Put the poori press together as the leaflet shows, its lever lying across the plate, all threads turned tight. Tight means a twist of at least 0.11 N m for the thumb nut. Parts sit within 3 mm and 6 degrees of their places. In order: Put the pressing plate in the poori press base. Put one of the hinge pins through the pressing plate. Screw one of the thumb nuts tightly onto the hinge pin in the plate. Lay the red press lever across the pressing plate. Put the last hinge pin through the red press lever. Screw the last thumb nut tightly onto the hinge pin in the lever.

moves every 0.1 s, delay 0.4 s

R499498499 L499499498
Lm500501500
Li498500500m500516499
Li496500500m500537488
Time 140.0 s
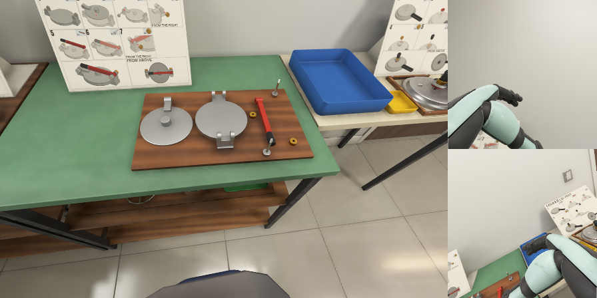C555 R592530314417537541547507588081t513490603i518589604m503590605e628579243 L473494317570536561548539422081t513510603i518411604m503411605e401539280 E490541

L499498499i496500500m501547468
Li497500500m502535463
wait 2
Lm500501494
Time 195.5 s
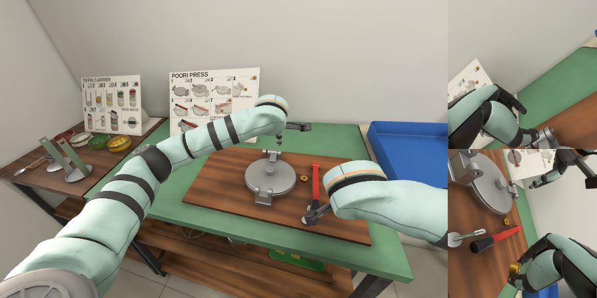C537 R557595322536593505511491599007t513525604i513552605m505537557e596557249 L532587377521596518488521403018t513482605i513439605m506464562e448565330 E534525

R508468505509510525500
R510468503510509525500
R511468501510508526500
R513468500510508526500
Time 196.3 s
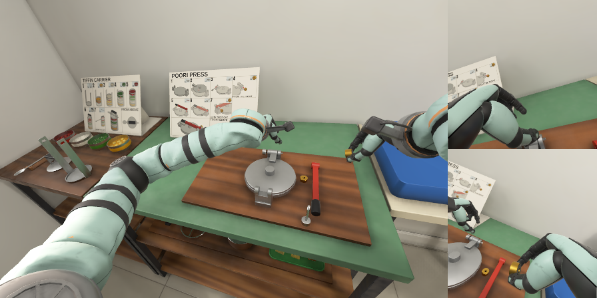C537 R559567328463588529548492587008t513525604i513552605m506538553e606557238 L530582371550584522499526403018t513482605i513439605m506464562e435569328 E534525

R499498499
R499498499500500500500
hold
hold
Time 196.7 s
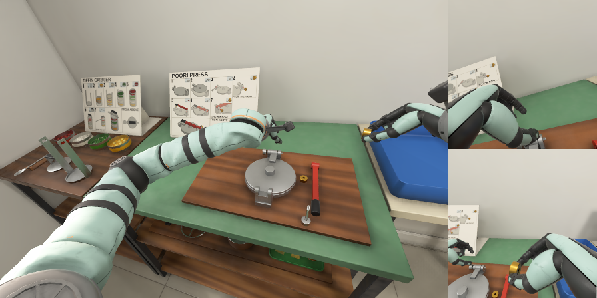C537 R564557328442569543558497582008t513525604i513552605m506538553e610561232 L530582371550584522499526403018t513482605i513439605m506464562e435569328 E534525

L501499499
hold
hold
hold
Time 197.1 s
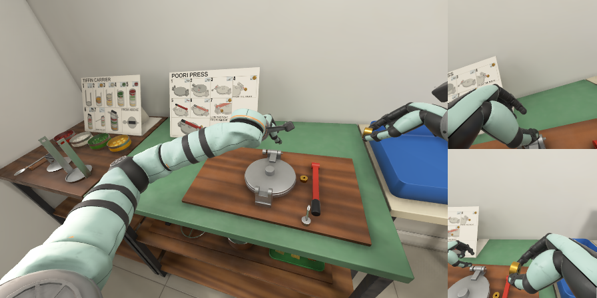C537 R564557328441568544558498582008t513525604i513552605m506538553e610562232 L530582371550584522499526403018t513482605i513439605m506464562e435569328 E534525

L500498499 B503500503
B513502513
R500500500 B526505527
B538507538
B545508546
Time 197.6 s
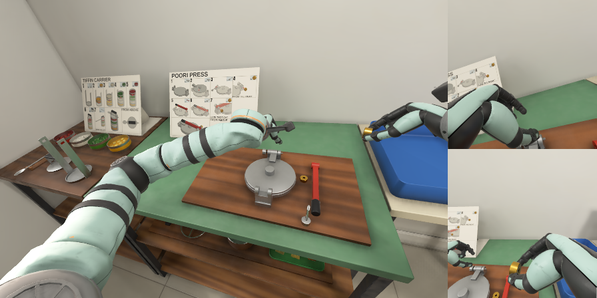C537 R564557328442568544558498582008t513525604i513552605m506538553e610562232 L530582371550584522499526403018t513482605i513439605m506464562e435569328 E534525

B549509550
B548510549
B543509544
B534506535
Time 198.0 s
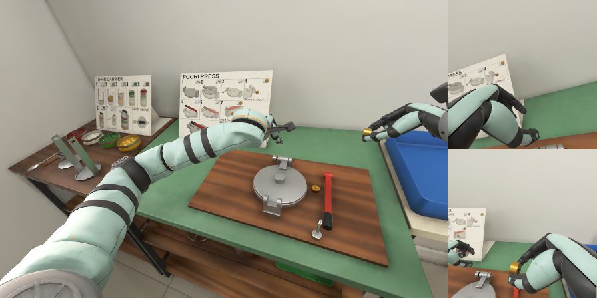C536 R564557329442568544558497582008t513525604i513552605m506538553e610562234 L531582372550584522499526403018t513482605i513439605m506464562e436570330 E534525

B522503523
hold
hold
hold
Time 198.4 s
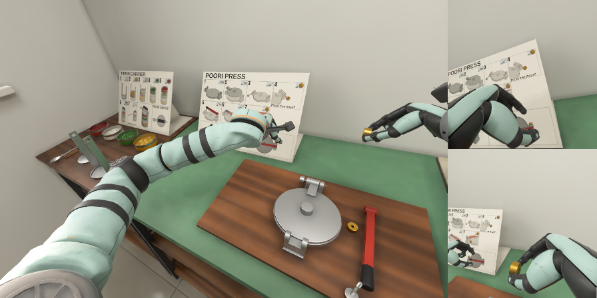C537 R563558328441568543558498582008t513525604i513552605m506538553e609561231 L530583371550584522499525403018t513482605i513439605m506464562e435569327 E534525

hold
hold
hold
hold
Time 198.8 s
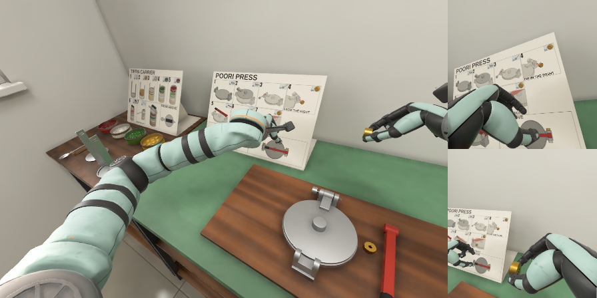C537 R563557327442568544558497582008t513525604i513552605m506538553e610561231 L530582370550584522499526403018t513482605i513439605m506464562e435569327 E534525

hold
hold
hold
B500502500
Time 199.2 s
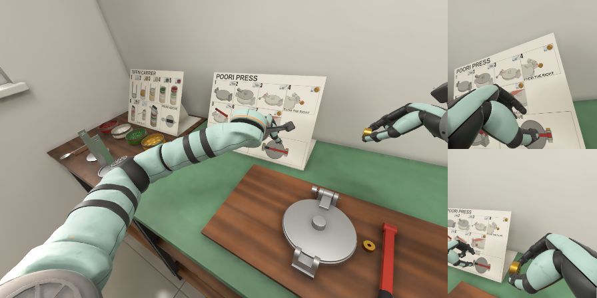C537 R564558328441568543558498582008t513525604i513552605m506538553e610562232 L530582371550584522499526403018t513482605i513439605m506464562e435569328 E534525

B500511500
B499525500
B499539499
B499546499
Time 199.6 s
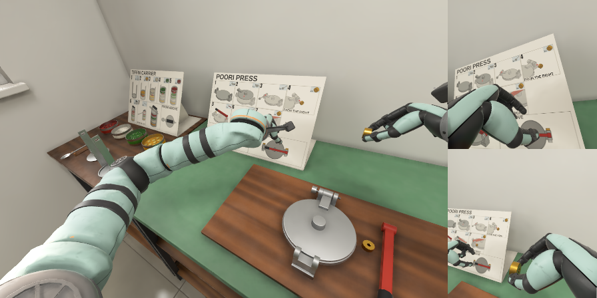C536 R564557328442568544558497582008t513525604i513552605m506538553e610562232 L530582371550584522499526403018t513482605i513439605m506464562e435569328 E534525

B499545500
B499537500
B499523500
hold
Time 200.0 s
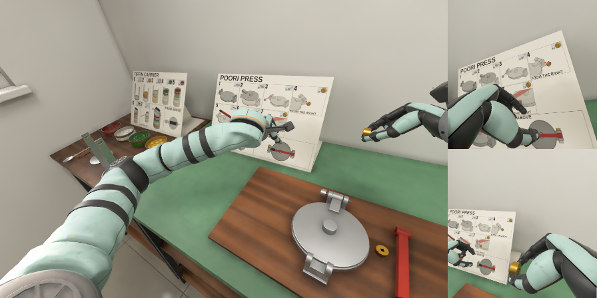C536 R563557329441568544558498582008t513525604i513552605m506538553e608562234 L529582372550584522499526403018t513482605i513439605m506464562e433569329 E534525

hold
hold
hold
hold
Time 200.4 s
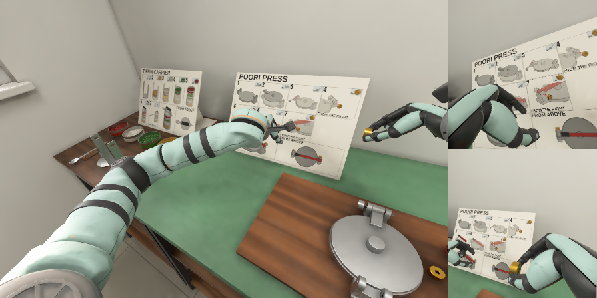C537 R564557328442569543558497582008t513525604i513552605m506538553e612562230 L531583371551584522499525403018t513482605i513439605m506464562e438569326 E534525

hold
hold
hold
hold
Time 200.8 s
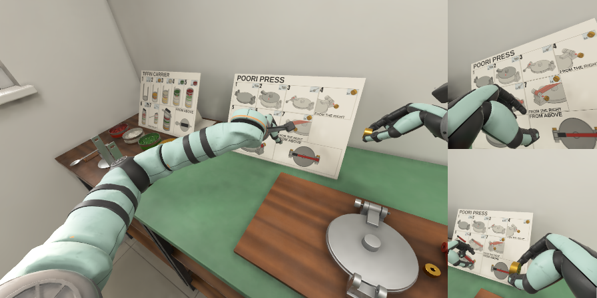C536 R564557328441568544558498582008t513525604i513552605m506538553e609562233 L530582371550584522499526403018t513482605i513439605m506464562e435569329 E534525

hold
E494502
E472505
E441510
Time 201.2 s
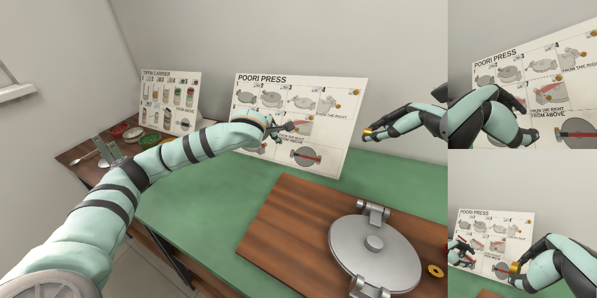C537 R564557328442569544558498582008t513525604i513552605m506538553e610562232 L530582371550584522499526403018t513482605i513439605m506464562e435569328 E534525

E408516
E384520
E375521
Rt500516495i503484494 E382520
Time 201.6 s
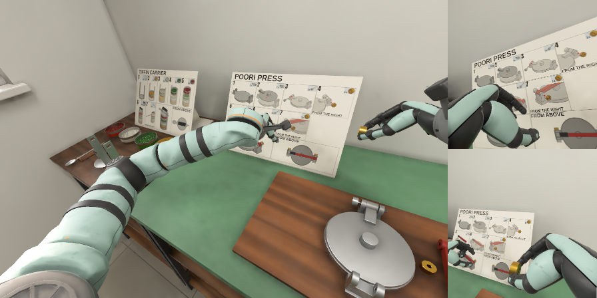C537 R560557330440568542555498583008t513525604i513552605m506538553e610561236 L525582372549584524503526403018t513482605i513439605m506464562e432569326 E532526

E404516
E439510
hold
hold
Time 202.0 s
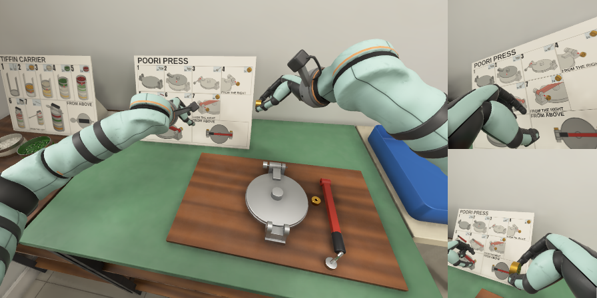C544 R510555347428568512514498599008t513525604i513552605m506538553e595559283 L461580370535584542543526414018t513482605i513439605m506464562e396566288 E506530

hold
Rt504516495
hold
hold
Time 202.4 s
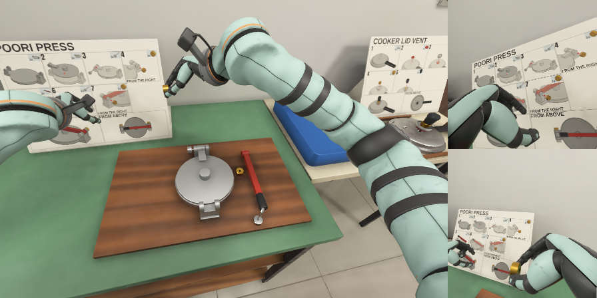C547 R472554345428568489482498598007t511525604i514552605m506538553e573558311 L418579351519584551569526432018t513482605i513439605m506464562e382565253 E487533

hold
R501494498 L501494498e504503501
R501486497e500487496 L501485498e508503500
R501478497501500500500e500477493 L501477498501500500500e512497499
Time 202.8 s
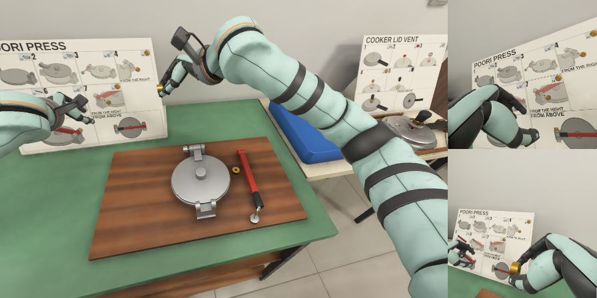C547 R471554344428568488481498598007t512525604i514552605m506538553e572558311 L416579350519584551569526433018t513482605i513439605m506464562e382565251 E487533

R502473497e500473492 L501473497e514493498
R502471497e498472492 L501471497e515491500
R501474499e498474493 L501474499e514490500
R500479501e498478493 L501479501e513489499
